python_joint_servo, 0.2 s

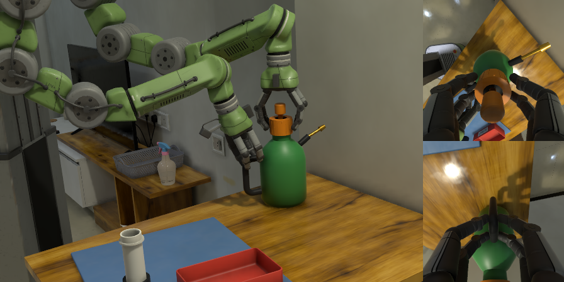R joints -25 -17 61 61 150 102 54, 519 12 131, 30 17 -94, -49 87 0, 10, tips 18 -13 146, 18 13 146, -18 13 146, -18 -13 146. L joints -15 24 40 47 57 -144 -115, 597 56 213, 0 0 -100, 99 -14 0, 55, tips 18 35 146, 18 -36 146, -18 -36 147, -18 36 147. Torso joints 798. Base. Camera 692 -1362 580, -19 94 -27, 98 17 -8
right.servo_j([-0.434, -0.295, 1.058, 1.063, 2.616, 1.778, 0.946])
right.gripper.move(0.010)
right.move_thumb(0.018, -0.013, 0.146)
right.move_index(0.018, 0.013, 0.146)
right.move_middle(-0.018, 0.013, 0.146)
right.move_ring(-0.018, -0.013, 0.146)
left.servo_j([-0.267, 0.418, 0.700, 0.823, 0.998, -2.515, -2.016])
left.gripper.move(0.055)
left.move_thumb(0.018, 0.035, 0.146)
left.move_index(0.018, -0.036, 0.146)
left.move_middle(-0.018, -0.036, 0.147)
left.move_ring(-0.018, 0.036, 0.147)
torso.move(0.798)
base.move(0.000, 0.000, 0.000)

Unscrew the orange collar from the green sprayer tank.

right.servo_j([-0.434, -0.296, 1.059, 1.064, 2.616, 1.779, 0.946])
right.gripper.move(0.000)
right.move_thumb(0.018, 0.010, 0.133)
right.move_index(0.018, -0.020, 0.126)
right.move_middle(-0.018, -0.021, 0.126)
right.move_ring(-0.018, 0.020, 0.126)
left.servo_j([-0.269, 0.443, 0.633, 0.882, 1.028, -2.558, -2.409])
left.move_thumb(0.019, 0.036, 0.146)
